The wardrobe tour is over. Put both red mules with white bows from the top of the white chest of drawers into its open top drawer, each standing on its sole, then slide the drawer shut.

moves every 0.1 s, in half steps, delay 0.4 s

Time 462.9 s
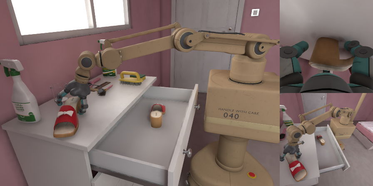C522 R420586434458591496490491401093t500443619i549528620m450529619e548523457

Rt500511500i490494500m510494500
Rt500499500i489494500
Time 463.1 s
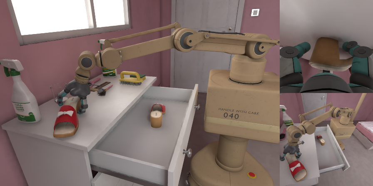C522 R420586434458591496490491401082t500450619i545526620m455526619e548523457

Rt500504498i495497498m505497498
Rt500513495i486492493m515491493
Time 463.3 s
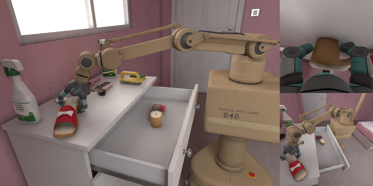C522 R420586434458591496490491401069t500456620i539523620m461523620e548523457

Rt500522491i478487487m523486487
Rt500522490i477486485m524486485
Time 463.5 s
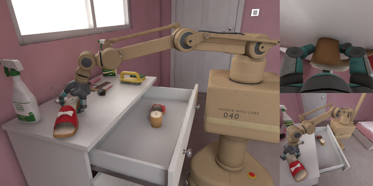C522 R420586434458591496490491401065t500457620i536521621m462522620e548523457

R503494500i478487486m523486487
R506476500i479487487m522487488
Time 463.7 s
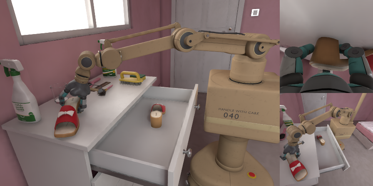C522 R420586434458591496490491401062t500458619i535520620m464521619e548523457

R511452500m521487488
R533436500m521487488
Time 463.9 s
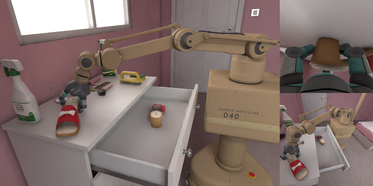C522 R420586434458591496490491401058t500459619i533519618m466520618e548524457

R558436496
R587452491499498499500
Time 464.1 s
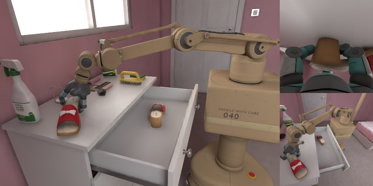C522 R420585434458591496490491401058t500460618i533519618m466520618e549521457

R606474486t500519492i480487488m521486488
R614490486499498499500i480487488m521486488
